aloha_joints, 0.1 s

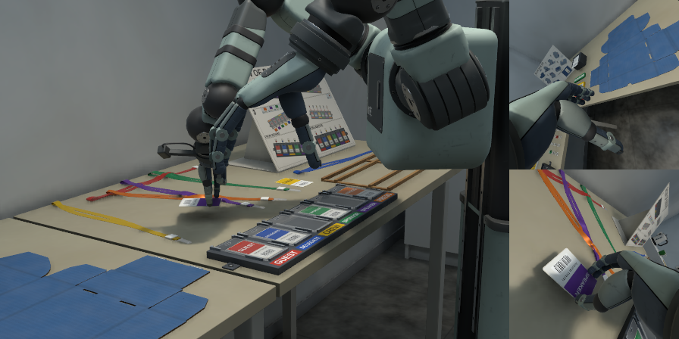R joints 124 -12 27 103 59 -32 95, 435 -184 44, -1 -3 -100, -10 -99 3, 40, tips 12 13 104, 20 64 105, 6 66 105, -8 36 47. L joints 155 2 -86 121 -71 -21 -35, 328 458 270, 0 0 -100, -100 0 0, 81, tips 13 10 103, 18 -89 104, 3 -90 105, -11 -90 102. Torso joints 664. Base. Camera 341 1131 427, 0 -97 -24, -100 0 -2
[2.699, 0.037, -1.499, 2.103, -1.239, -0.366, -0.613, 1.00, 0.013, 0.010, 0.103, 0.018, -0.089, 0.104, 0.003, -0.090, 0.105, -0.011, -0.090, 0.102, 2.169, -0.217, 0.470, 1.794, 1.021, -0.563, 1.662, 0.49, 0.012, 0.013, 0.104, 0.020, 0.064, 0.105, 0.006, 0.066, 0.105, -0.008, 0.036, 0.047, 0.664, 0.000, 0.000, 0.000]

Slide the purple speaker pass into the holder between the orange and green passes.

[2.699, 0.038, -1.499, 2.103, -1.239, -0.366, -0.613, 1.00, 0.013, 0.010, 0.103, 0.018, -0.089, 0.104, 0.003, -0.090, 0.105, -0.011, -0.090, 0.102, 2.206, -0.221, 0.472, 1.893, 0.988, -0.442, 1.605, 0.30, 0.013, 0.026, 0.102, 0.019, 0.059, 0.104, 0.005, 0.061, 0.104, -0.008, 0.036, 0.047, 0.664, 0.000, 0.000, 0.000]
